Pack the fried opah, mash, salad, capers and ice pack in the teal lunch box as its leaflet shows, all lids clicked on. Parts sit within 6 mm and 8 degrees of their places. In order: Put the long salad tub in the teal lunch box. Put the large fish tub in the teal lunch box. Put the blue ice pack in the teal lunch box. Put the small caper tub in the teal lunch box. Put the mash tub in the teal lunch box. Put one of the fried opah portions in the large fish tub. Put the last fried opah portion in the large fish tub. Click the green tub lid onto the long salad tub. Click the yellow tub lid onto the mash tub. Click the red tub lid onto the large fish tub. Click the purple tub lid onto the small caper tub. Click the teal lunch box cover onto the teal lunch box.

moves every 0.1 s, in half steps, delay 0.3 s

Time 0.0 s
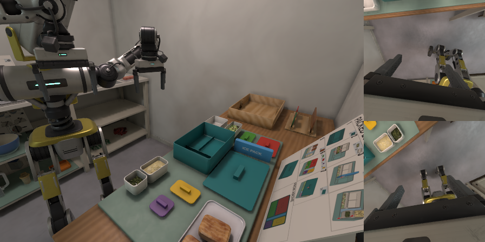C526 R423542370500600500418500442110e359499338 L469554433500600500418500442110e456511504

hold
B500500502
B500500509
B500500518
B500500527
B500500535
L499500502 B500500543
R501500503 B500500550
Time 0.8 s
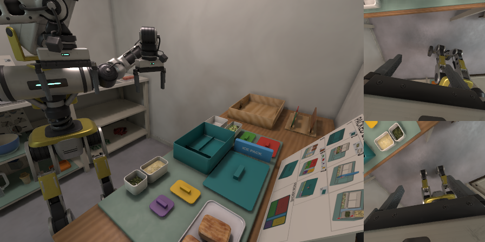C526 R425542371500600500420500440110e361499338 L469554436500600500420500440110e454511506

B500500557
B500500564
B500500570
B500500574
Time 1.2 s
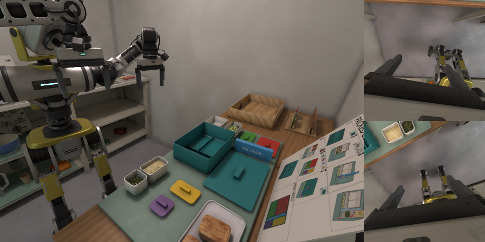C526 R431542379500600500428500431110e373499339 L467554449500600500428500431110e444511517

L499500502 B500500577
B500500580
B500500583
B500500584
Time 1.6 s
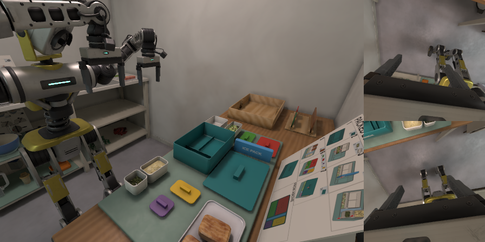C526 R440542395500600500443500418110e391499343 L460554470500600500443500418110e424511532

B500500584
B500500582
B500500580
B500500577
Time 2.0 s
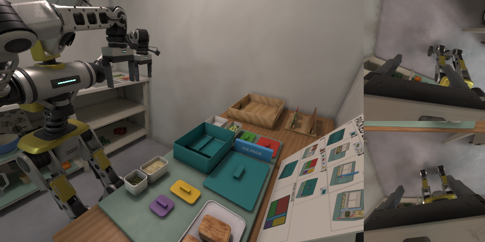C526 R446542415500600500465500406110e411499353 L447554493500600500465500406110e397511544

B500500574
B500500569
B500500564
B500500557
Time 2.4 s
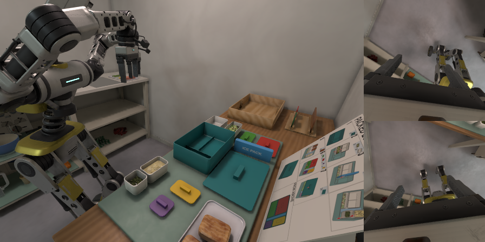C526 R447542435500600500488500401110e427499367 L430554512500600500488500401110e369511549

L502500501 B500500550
B500500543
B500500535
L501500498 B500500526
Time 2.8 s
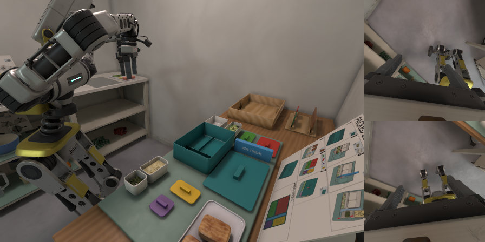C526 R444542451500600500508500400110e438499380 L413554523500600500508500400110e346511548

R501500498 B500500517
B500500508
B503500502
B511500500
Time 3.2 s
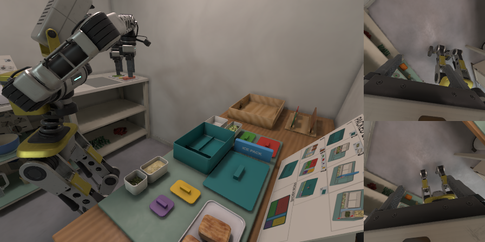C526 R441542460500600500518500402110e443499389 L402554528500600500518500402110e333511546

B522500500
B533500499
B542500499
B549500499
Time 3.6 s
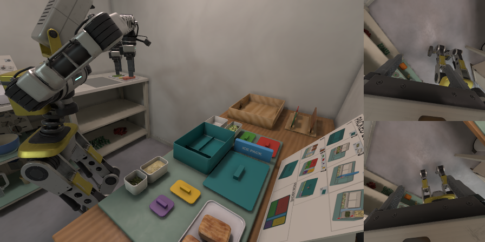C526 R442542461500600500520500402110e445499390 L402554529500600500520500402110e333511546

B556500500
B562500499
B566500499
L503500499 B568500499
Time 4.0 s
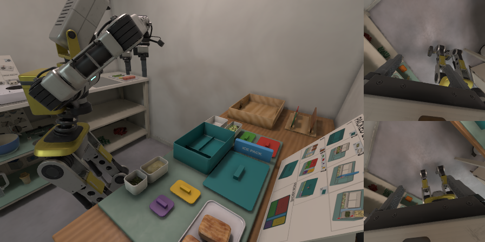C526 R459542464500600500520500402110e462499393 L419554532500600500520500402110e350511549

B569500499
B568500499
B565500499
R500500500 B561500499
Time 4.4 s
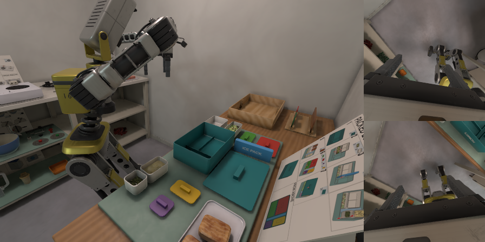C526 R487542470500600500519500402110e489499399 L447554537500600500519500402110e378511555

B556500499
B549500499
B540500499
B531500500
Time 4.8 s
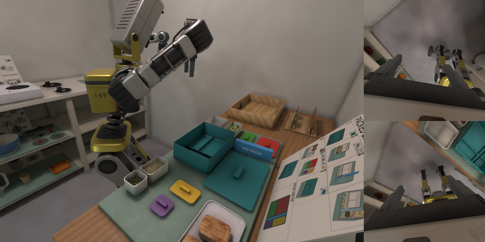C526 R515542475500600500519500402110e516499404 L475554543500600500519500402110e406511560

B521500500
B511500500
B503500497
B499500489
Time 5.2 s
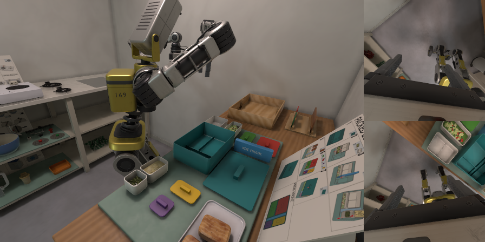C526 R533542478500600500519500402110e534499407 L493554546500600500519500402110e424511564

B499500477
R501500498 B500500465
L503500499 B501500455
R501500498 L503500499 B501500446
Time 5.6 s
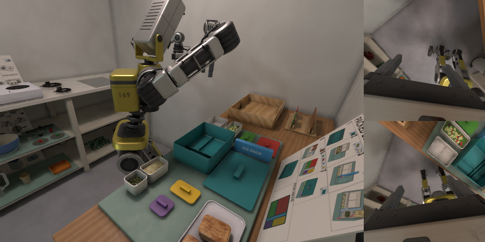C526 R535542478500600500518500402110e536499407 L497554546500600500518500402110e428511565

B500500438
R501500498 B500500431
B500500426
B500500422
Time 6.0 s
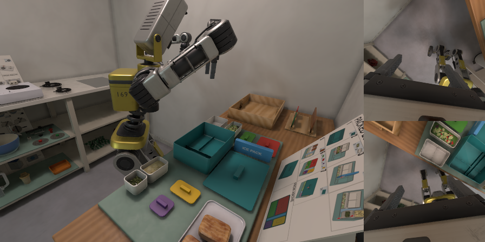C526 R538542467500600500505500400110e530499396 L509554540500600500505500400110e443510567

B500500420
B500500420
B500500422
B500500425
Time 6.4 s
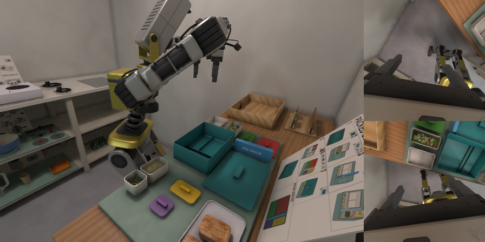C526 R541542449500600500483500401110e517499381 L528554526500600500483500401110e469510567

L500500500 B500500430
B500500437
B500500445
B500500454
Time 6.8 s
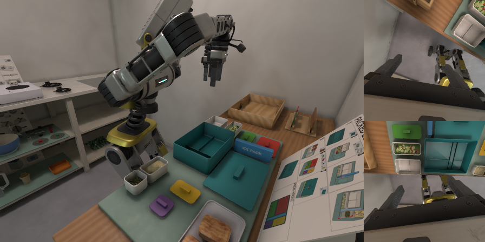C526 R539542429500600500461500408110e500499369 L544554507500600500461500408110e497510560

B500500464
L499500502 B500500475
R501500503 B500500487
hold
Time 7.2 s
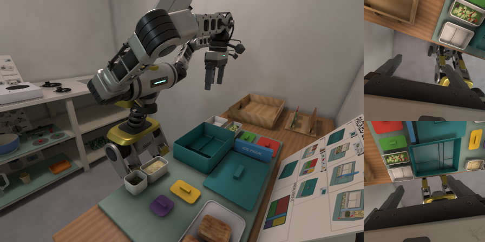C526 R534542415500600500446500416110e486499362 L553554491500600500446500416110e515510552

L499500502
hold
L500500500
hold
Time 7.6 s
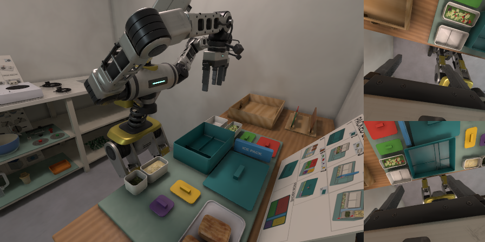C526 R533542411500600500442500419110e482499361 L555554487500600500442500419110e520511549

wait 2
L503500499499500497500
L509502500498502495500
L516506499499504493500
L523506498499506488500
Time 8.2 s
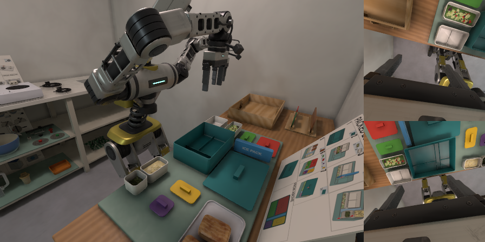C526 R533542412500600500442500419110e482499361 L555554487500600500442500419110e520511549

L532508498497508483500
L538506498497512479500e497510507
L544506496496514476500e497510505
L549504495498516472500
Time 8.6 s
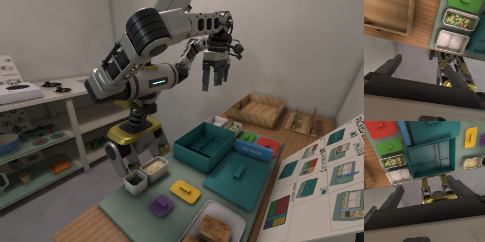C526 R533542412500600500442500419110e482499361 L558555487506600499440503420110e520512550

L554502493498518468500
L560498491497520465500
L563494488498524462500
L565488484503528457500
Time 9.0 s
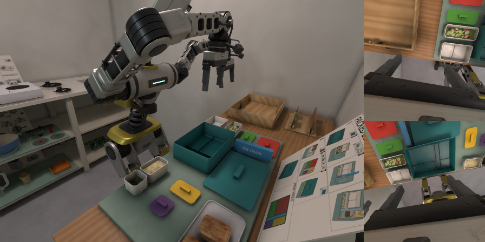C526 R533542412500600500442500419110e482499361 L568556486526597494433514427110e520515551

L565480480504530453500e506526507
L565474476506532450500e507530508
L560466471508536446500e506530507
L555458464511538443500e506526507
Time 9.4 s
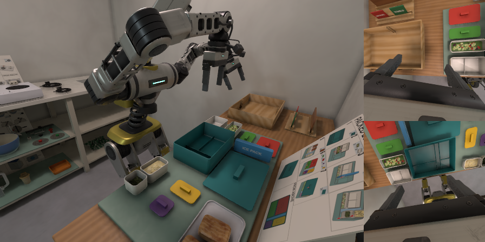C526 R533542412500600500442500419110e482499361 L582554483551585487427535441110e520518552

L547450458515540441500e509526504
L537442451518542438500e512530503
L523436442521544433500e510528502
L509430435520544430500e511528501
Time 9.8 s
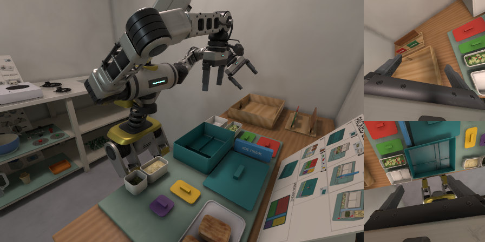C526 R533542412500600500442500419110e482499361 L595546476575561475434566464110e522525554

L492420428510544432500e509522500
L475408422492546438500e509524500
L454408420477550447500e504518500
L432418423474554457500e504518502
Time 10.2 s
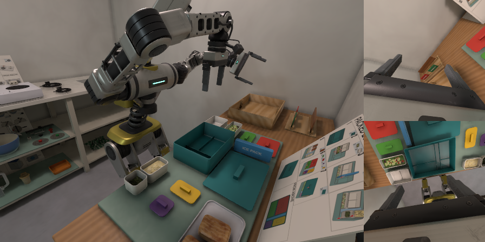C526 R533542412500600500442500419110e482499361 L598532463586525455468594492110e525531554

L413440427482560463500e505518498
L398460431491562467500e507516499
L389488440503564470500e505512498
L386514450514564476500
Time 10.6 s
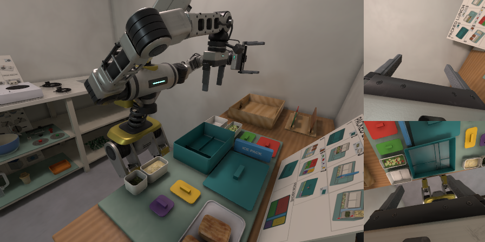C526 R533542412500600500442500419110e482499361 L587514446565487425501599484110e526535554

L390542461526560479500
L396564472534556481500e513516495
L409586486543550480500e513518495
L429600495548544474500e522514491
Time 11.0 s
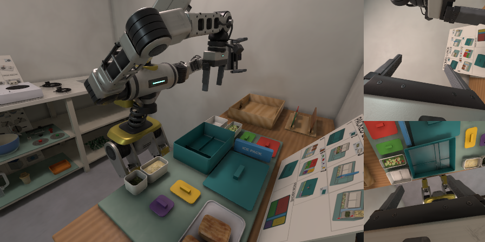C526 R533542412500600500442500419110e482499361 L564513434521483404513598485110e528538554

L452604495547544456500e541506480
L473600492544550435500e565502462
L493600492541556424500
L508598497536558424500
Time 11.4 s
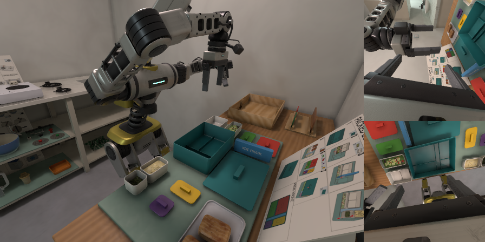C526 R533542412500600500442500419110e482499361 L546532432486514402530595509110e531541553

L518592504534558430500
Re500498500 L527586508535556435500e561494441
L534576512536554439500
L540566514533552445500
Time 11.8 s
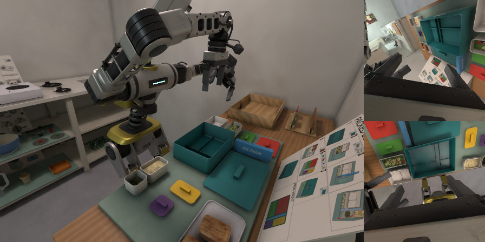C526 R533542412500600500442500419110e482499361 L545553430467553422579561509110e545542543

L541558515533548454500
L544548514533544458500
L544536514531540462500
L542528514529536467500
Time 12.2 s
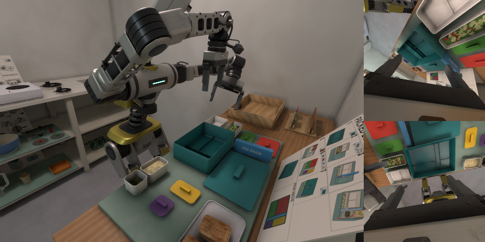C526 R533542412500600500442500419110e482499361 L553569433471583451596523483110e557541531

L540520513526532473500
L537514511525528476500
L531508510523524480500
L525506508519520483500
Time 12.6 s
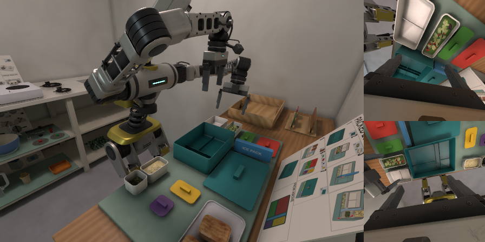C526 R533542412500600500442500419110e482499361 L562576436485596478591505458110e564540519

L520502505515516487500
L513502504511510492500
L510500502507506494500
hold
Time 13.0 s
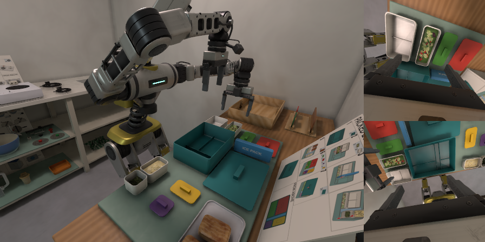C526 R533542412500600500442500419110e482499361 L568578438497600495583500444110e567538512

hold
hold
hold
R505500498501498498500
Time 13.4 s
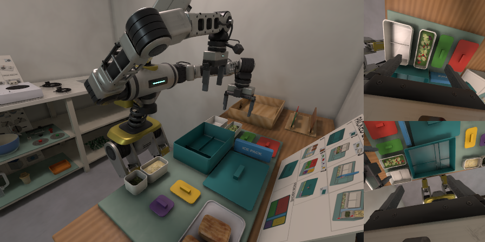C526 R533542412500600500442500419110e482499361 L570578438500600500580500441110e568538509

R512500497501498494500
R520500494502496487500
R528500491502492481500
R537500487504488478500
R548496483505486471500
R556492480503482466500e485506475
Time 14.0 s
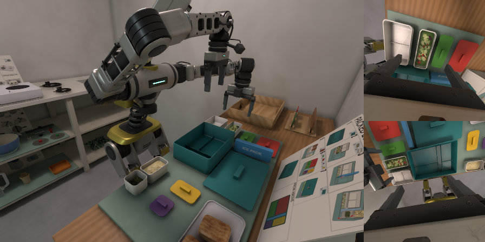C526 R534542411503600500443502418110e482499360 L570578438500600500580500441110e568538509

R561486478499480460500
R566478474497476454500
R569470471495474449500
R570460469491470445500e475514464
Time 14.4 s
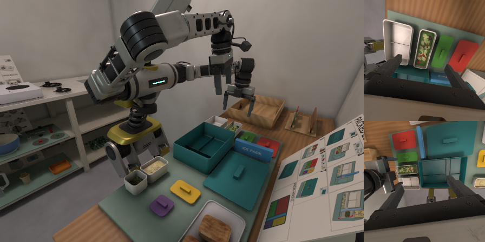C526 R545541408525597505455516412110e480501356 L570578438500600499580500441110e568538509

R566450467486468440500e470514461
R562440468479466437500e470518461
R553430468473462432500e468520460
R540420472467460429500
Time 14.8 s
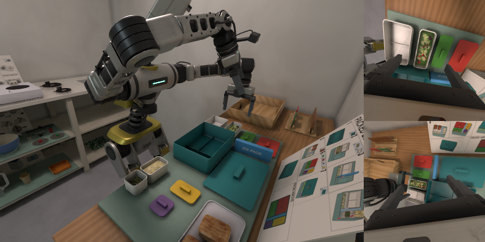C526 R558536402552585509476524406110e476504349 L570578438500600499580500441110e568538509

R523414475460460426500
R505412485454460425500
R486414493446460423500e455526463
R464420501440462421500e451526463
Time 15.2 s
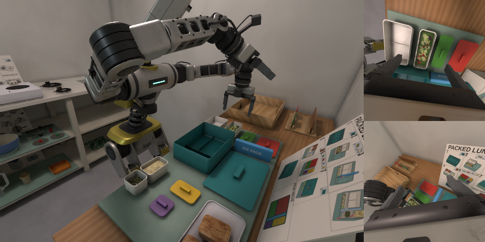C526 R571520395586549517516506401110e469508340 L570578438500600499580500441110e568538509

R444432511434462420500
R425450522430462420500
R408470531425464420500
R393492538425464420500
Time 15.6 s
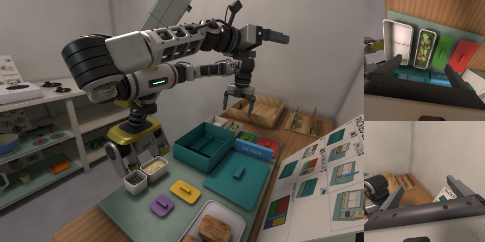C526 R568502393594506534533454417110e460514332 L570578438500600499580500441110e568538509

R382518539422462423500
R378544537420462426500e442532481
R375570534420462431500
R380596525421460438500
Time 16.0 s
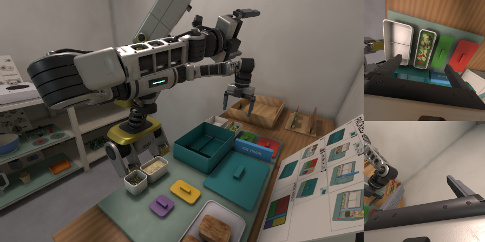C526 R549495399576481562506407464110e449521326 L570578438500600499580500441110e568537509

R386612512422460445500e446530492 L500500500
R396624495422462454500e449528496
R408630478424464464500e448522497
R419630461426468474500e453518502
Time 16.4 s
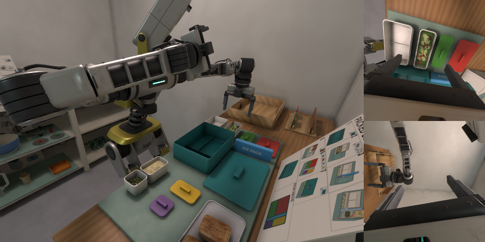C526 R523509406547494588459410516110e436527322 L570578438500600499580500441110e568538509

R428628446426472483500e454518503
R438620431429478491500e460516505
R445610421431482496500e464518505
R448598413436484500500
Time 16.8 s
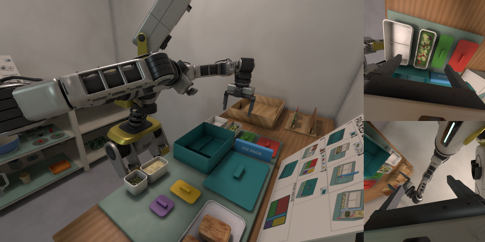C526 R503536402527535590429444543110e424533322 L570578438500600499580500441110e568538509

R453584409440488505500
R455570408443492508500
R456556410447496510500
R457544413451498510500
